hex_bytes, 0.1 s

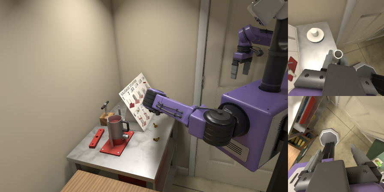R 502 344 919, 0 100 0, 86 0 51, 94. L 153 642 1107, 51 71 49, 70 0 -72, 23. Base. Camera 722, -3 43 90, 100 6 0

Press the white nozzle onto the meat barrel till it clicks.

8008008008008008000007768527417A0703897FF5800800800
